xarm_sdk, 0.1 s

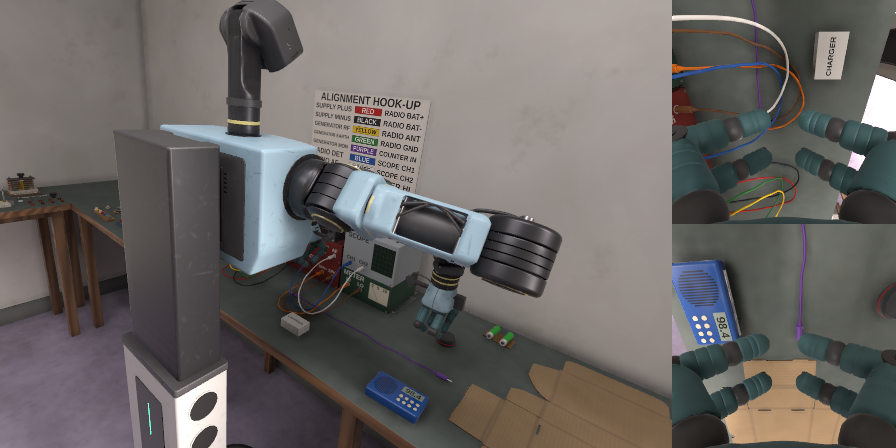R 339 -351 902, -1 0 -100, 100 -1 -1, 19, tips 19 -18 109, 19 18 109, -19 17 109, -19 -18 109. L 319 51 937, 0 0 -100, -100 1 0, 19, tips 19 17 109, 19 -17 109, -19 -17 109, -19 17 109. Base. Camera -399 -590 1403, 75 57 -32, 63 -77 10
right.set_servo_cartesian([338.6, -351.0, 902.4, -179.6, -0.1, 89.5])
right.set_gripper_position(148)
right.move_thumb(18.6, -17.9, 109.3)
right.move_index(18.6, 17.8, 109.0)
right.move_middle(-18.6, 17.5, 108.7)
right.move_ring(-18.6, -17.9, 108.9)
left.set_servo_cartesian([318.8, 51.0, 937.0, -179.9, -0.2, -90.4])
left.set_gripper_position(141)
left.move_thumb(18.6, 17.3, 109.0)
left.move_index(18.6, -17.4, 109.0)
left.move_middle(-18.6, -17.4, 109.1)
left.move_ring(-18.6, 17.4, 109.1)
base.move(0.0, 0.0, 0.0)

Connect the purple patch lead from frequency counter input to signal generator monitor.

right.set_servo_cartesian([351.6, -356.9, 871.6, -179.6, -0.1, 89.5])
right.move_thumb(18.6, -18.6, 109.6)
right.move_index(18.6, 17.6, 108.9)
right.move_middle(-18.6, 17.6, 108.7)
right.move_ring(-18.6, -17.7, 108.8)
left.set_servo_cartesian([319.1, 51.2, 936.9, -179.9, -0.2, -90.4])
left.move_thumb(18.6, 18.0, 109.2)
left.move_index(18.6, -17.2, 108.9)
left.move_middle(-18.6, -18.1, 109.2)
left.move_ring(-18.6, 18.1, 109.2)
base.move(0.0, 0.2, 0.0)
